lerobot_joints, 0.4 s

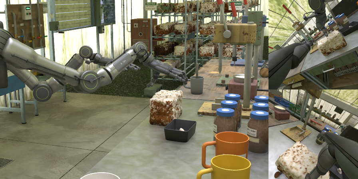R joints 59 8 60 -12 -77 49, 924 -217 185, 23 9 -97, 81 -56 14, 114, tips 18 -41 127, 25 152 128, 5 153 128, -15 153 124, -36 148 101. L joints 39 -3 99 15 -78 -15, 767 48 181, 35 -14 -93, -78 50 -37, 35, tips 66 -124 89, 32 -170 116, 5 -182 121, -21 -172 116, -47 -146 101. Torso joints 754. Camera -65 -1944 631, 41 88 -23, 91 -42 -2
{"right_j1.pos": 59.2, "right_j2.pos": 8.1, "right_j3.pos": 60.2, "right_j4.pos": -12.3, "right_j5.pos": -77.4, "right_j6.pos": 48.8, "right_grip.pos": 100, "right_thumb_x.pos": 17.9, "right_thumb_y.pos": -41.0, "right_thumb_z.pos": 127.0, "right_index_x.pos": 25.0, "right_index_y.pos": 151.8, "right_index_z.pos": 127.6, "right_middle_x.pos": 4.6, "right_middle_y.pos": 152.9, "right_middle_z.pos": 128.3, "right_ring_x.pos": -14.9, "right_ring_y.pos": 153.2, "right_ring_z.pos": 123.8, "right_little_x.pos": -36.3, "right_little_y.pos": 147.5, "right_little_z.pos": 100.6, "left_j1.pos": 38.9, "left_j2.pos": -3.3, "left_j3.pos": 98.8, "left_j4.pos": 14.5, "left_j5.pos": -77.6, "left_j6.pos": -15.1, "left_grip.pos": 31, "left_thumb_x.pos": 65.6, "left_thumb_y.pos": -123.5, "left_thumb_z.pos": 88.5, "left_index_x.pos": 31.8, "left_index_y.pos": -170.4, "left_index_z.pos": 115.6, "left_middle_x.pos": 5.3, "left_middle_y.pos": -182.5, "left_middle_z.pos": 121.2, "left_ring_x.pos": -20.7, "left_ring_y.pos": -172.3, "left_ring_z.pos": 116.1, "left_little_x.pos": -47.1, "left_little_y.pos": -146.5, "left_little_z.pos": 100.9, "t1.pos": 754.1}

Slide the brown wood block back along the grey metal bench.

{"right_j1.pos": 61.2, "right_j2.pos": 6.7, "right_j3.pos": 56.7, "right_j4.pos": -15.0, "right_j5.pos": -78.3, "right_j6.pos": 53.4, "right_grip.pos": 100, "right_thumb_x.pos": 17.7, "right_thumb_y.pos": -40.9, "right_thumb_z.pos": 127.3, "right_index_x.pos": 25.0, "right_index_y.pos": 151.9, "right_index_z.pos": 127.5, "right_middle_x.pos": 4.7, "right_middle_y.pos": 152.9, "right_middle_z.pos": 128.2, "right_ring_x.pos": -14.8, "right_ring_y.pos": 153.4, "right_ring_z.pos": 123.6, "right_little_x.pos": -36.5, "right_little_y.pos": 147.8, "right_little_z.pos": 100.3, "left_j1.pos": 38.8, "left_j2.pos": -3.2, "left_j3.pos": 98.8, "left_j4.pos": 14.6, "left_j5.pos": -77.6, "left_j6.pos": -15.1, "left_grip.pos": 31, "left_thumb_x.pos": 66.2, "left_thumb_y.pos": -123.6, "left_thumb_z.pos": 88.6, "left_index_x.pos": 31.7, "left_index_y.pos": -170.5, "left_index_z.pos": 115.5, "left_middle_x.pos": 5.3, "left_middle_y.pos": -182.4, "left_middle_z.pos": 121.3, "left_ring_x.pos": -20.6, "left_ring_y.pos": -171.9, "left_ring_z.pos": 116.2, "left_little_x.pos": -47.5, "left_little_y.pos": -146.4, "left_little_z.pos": 100.6, "t1.pos": 754.1}
